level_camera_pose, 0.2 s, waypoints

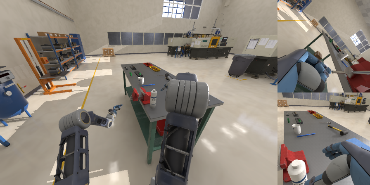R 203 341 669, -58 73 36, 54 1 84, 74, tips 12 -4 105, 18 83 105, 3 82 105, -10 83 102. L -166 558 717, 82 -15 56, 54 -14 -83, 0, tips 18 -38 68, 15 -38 104, 5 -37 62, -9 -34 55. Camera 575, 0 50 87, 100 0 0
R551585417442573536554501584074t500500500i500500500m500500500r500500500 L458640429582485556554486417000t500500500i500500500m500500500r500500500

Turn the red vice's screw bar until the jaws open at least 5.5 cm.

R548589420442574533550500587074 L463643431584479550548487413000r500501501
